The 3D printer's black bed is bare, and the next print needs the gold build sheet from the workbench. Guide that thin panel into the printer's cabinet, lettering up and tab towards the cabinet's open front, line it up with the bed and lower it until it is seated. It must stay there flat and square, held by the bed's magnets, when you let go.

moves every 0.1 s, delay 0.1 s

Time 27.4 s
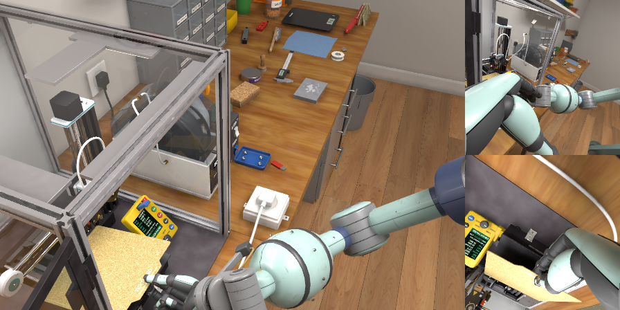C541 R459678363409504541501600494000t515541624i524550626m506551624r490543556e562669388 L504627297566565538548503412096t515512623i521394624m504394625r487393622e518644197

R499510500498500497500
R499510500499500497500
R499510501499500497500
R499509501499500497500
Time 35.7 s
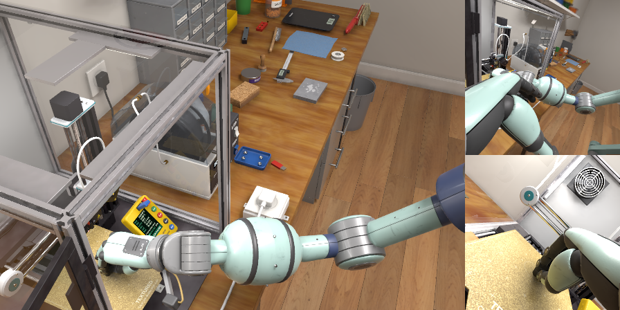C541 R437685374456587522413452516000t516548621i523551625m508549624r490543558e559669380 L505626297566565538548503412096t515512623i521394624m504394625r487393622e518644197

R501523499
R500525499t506536475
R500525499m496481487
Ri495478488
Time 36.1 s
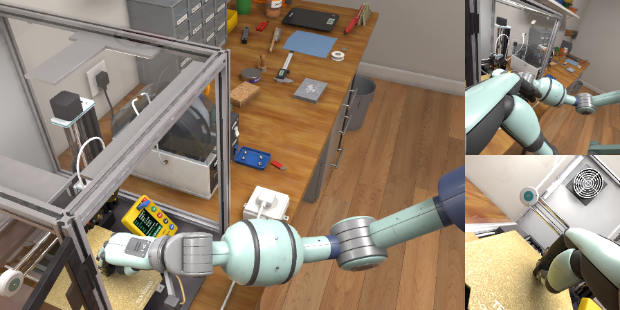C541 R437685374455586522414451516000t516548621i523551625m507548624r490543556e559670379 L505626297566565538548503412096t515512623i521394624m504394625r487393622e518644197

hold
Rm497480487
R500524499t506535477i495479488m497481487
R500521498t503517492i499494498m499497497r500499502
R501516498t499474507i502528505m502532506r500498506
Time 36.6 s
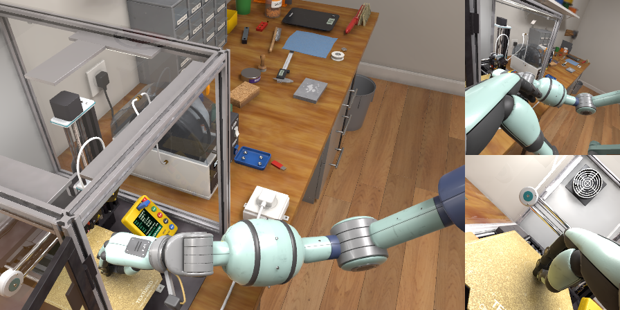C541 R437685374455586522414451516000t515549621i523551625m506549624r490543556e559670379 L505626297566565538548503412096t515512623i521394624m504394625r487393622e518644197

R502507498t499443503i501551500m502551503r500499507
R502495498t499437502i501547499m501551500r500499506
R507485498t501429496i498529494m499530496r500499505e491488512
R515482498t504433487i499512497e494488519
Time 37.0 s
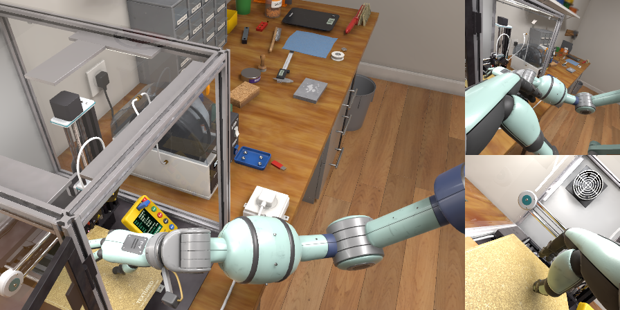C541 R438680373457587522413453516071t512516627i524601626m507603626r490541565e558668381 L504627297566565538548503412096t515512623i521394624m504394625r487393622e518644197

R523480499t506445481e498490523
R528478496t505473487e503495521
R535477494t499507503e508497521
R541480493t497518509e513501517
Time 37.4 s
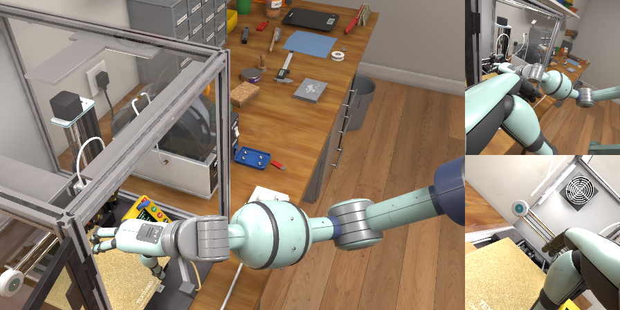C541 R449671371458588522412454516096t518470615i524605624m506606625r490540566e561667391 L504627297566565538548503412096t515512623i521394624m504394625r487393622e518644197

R545482493t497517508e516504512
R548484493t499510504e518507509
R548486493e518507507
R547488492e517507506
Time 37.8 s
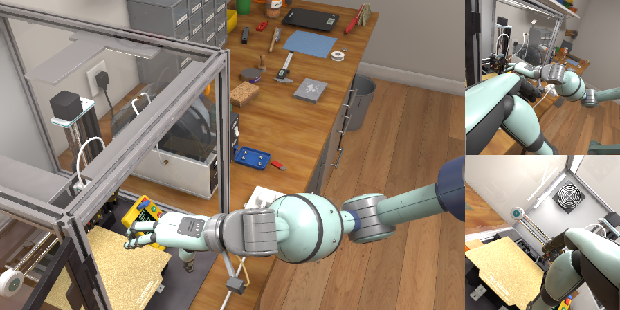C541 R469664369458588522413454516096t515487623i524606624m506607625r490540566e570671396 L504627297566565538548503412096t515512623i521394624m504394625r487393622e518644197

R542490492e515505505
R536492494
R527494496
R518497497
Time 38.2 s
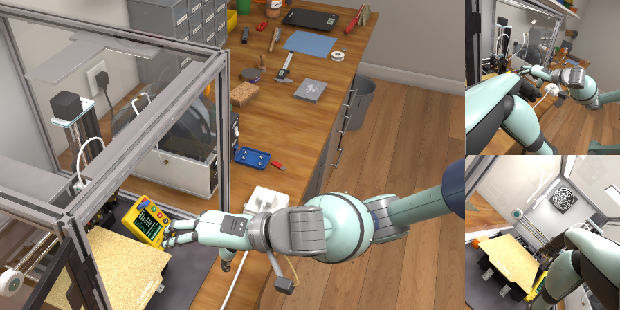C541 R484661367458588522412454515096t515487623i524606624m506607625r490540566e577673398 L504627297566565538548503412096t515512623i521394624m504394625r487393622e518644197

R509498498
hold
hold
hold
